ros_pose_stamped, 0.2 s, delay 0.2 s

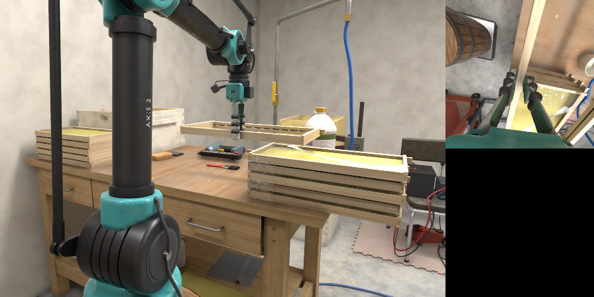R 744 32 217, 0 2 -100, 100 2 0, 13. Camera -113 -411 356, 85 50 -19, 50 -86 -1
pose: {position: {x: 0.7440, y: 0.0315, z: 0.2172}, orientation: {x: -0.701, y: -0.713, z: -0.007, w: 0.005}}
gripper: {position: 0.0131}

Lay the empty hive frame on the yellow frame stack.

pose: {position: {x: 0.7486, y: -0.0680, z: 0.2174}, orientation: {x: -0.704, y: -0.710, z: -0.007, w: 0.000}}
gripper: {position: 0.0004}
